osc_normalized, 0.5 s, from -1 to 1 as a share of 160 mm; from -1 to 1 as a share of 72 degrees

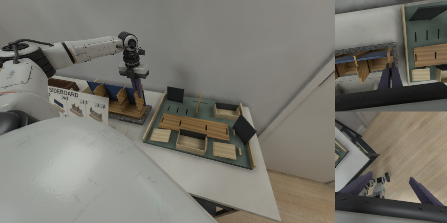R 330 -380 1121, 0 0 -100, -42 -91 0, 128. L 411 531 963, 0 0 -100, 48 -88 0, 5. Base. Head 43 45. Camera 130 56 1364, 52 48 -71, 68 -73 0

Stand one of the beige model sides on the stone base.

[0.000, 0.000, 0.000, 0.000, 0.000, 0.000, -1.00, -0.003, 0.003, -0.171, 0.000, 0.000, 0.000, 0.99, 0.000, 0.000, 0.000, 0.000, 0.000]
